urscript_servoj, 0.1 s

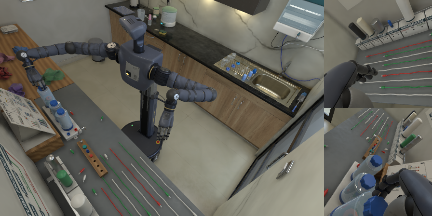R joints 77 64 -66 59 116 -93 -80, 540 -469 1147, 0 0 -100, 23 97 0, 38, tips 15 18 124, 23 69 125, 6 73 126, -10 43 56, -22 42 51. L joints 106 107 -85 137 74 -83 49, 359 429 1211, 0 0 -100, -94 -34 0, 96, tips 15 12 123, 21 -106 124, 4 -106 125, -13 -107 122, -28 -104 102. Torso joints 828. Base. Camera 915 702 2079, -60 -31 -74, -56 82 11
servoj([1.3508, 1.1223, -1.1454, 1.0239, 2.0168, -1.6197, -1.4036]) # right
rq_move(154) # right
set_thumb([0.015, 0.018, 0.124]) # right
set_index([0.023, 0.069, 0.125]) # right
set_middle([0.006, 0.073, 0.126]) # right
set_ring([-0.010, 0.043, 0.056]) # right
set_little([-0.022, 0.042, 0.051]) # right
servoj([1.8530, 1.8680, -1.4797, 2.3925, 1.2915, -1.4521, 0.8534]) # left
rq_move(0) # left
set_thumb([0.015, 0.012, 0.123]) # left
set_index([0.021, -0.106, 0.124]) # left
set_middle([0.004, -0.106, 0.125]) # left
set_ring([-0.013, -0.107, 0.122]) # left
set_little([-0.028, -0.104, 0.102]) # left
set_torso([0.828])
set_base([0.000, 0.000, 0.0000])

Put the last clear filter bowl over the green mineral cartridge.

servoj([1.3389, 1.0735, -1.1514, 0.9539, 2.0041, -1.6904, -1.5412]) # right
rq_move(193) # right
set_thumb([0.017, 0.041, 0.118]) # right
set_index([0.022, 0.061, 0.123]) # right
set_middle([0.006, 0.059, 0.121]) # right
servoj([1.8534, 1.8698, -1.4795, 2.3928, 1.2921, -1.4517, 0.8520]) # left
set_base([0.000, 0.000, -0.0003])
